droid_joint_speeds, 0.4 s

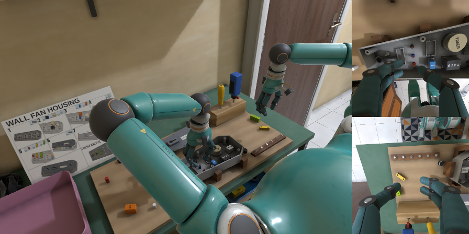R joints 122 96 -78 122 111 -93 -37, 415 -292 173, 0 1 -100, 0 100 1, 39, tips 0 -29 145, 12 28 147, -12 28 147. L joints 145 54 -106 117 -64 69 -18, 404 64 110, -4 3 -100, -17 -99 -2, 30, tips 0 24 145, 12 -23 146, -12 -23 146. Torso joints 381. Base. Camera -51 397 736, 70 -38 -60, -53 -85 -7

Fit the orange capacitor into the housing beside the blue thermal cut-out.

[0.00, 0.00, 0.00, 0.00, 0.00, 0.00, 0.00, 0.69, 0.000, 0.000, 0.000, 0.000, 0.000, 0.000, 0.000, 0.000, 0.000, 0.07, 0.50, -0.14, 0.22, -0.05, 0.06, 0.40, 0.76, 0.000, 0.000, 0.000, 0.000, 0.000, 0.000, 0.000, 0.000, 0.000, 0.000, 0.000, 0.000, 0.000]
